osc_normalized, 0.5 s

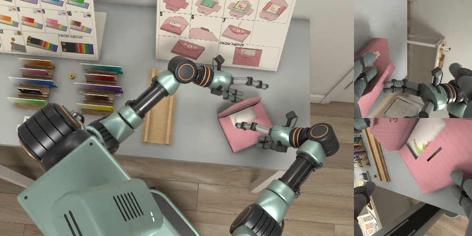R 511 8 77, -35 65 -67, 33 -59 -74, 107, tips 0 -63 145, 12 60 146, -12 62 146. L 584 102 136, 59 -68 -44, 28 -33 90, 105, tips 0 61 146, 12 -60 146, -12 -61 147. Base. Camera 112 -83 1308, 20 22 -95, 75 -67 0

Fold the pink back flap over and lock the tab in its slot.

[0.000, 0.000, 0.000, 0.000, 0.000, 0.000, -0.78, 0.000, 0.000, 0.000, 0.000, 0.009, 0.001, 0.000, 0.000, 0.000, -0.080, -0.222, -0.065, 0.000, 0.000, 0.000, -0.66, 0.000, 0.000, 0.000, 0.000, 0.000, 0.000, 0.000, 0.007, -0.001, 0.000, 0.000, 0.000]
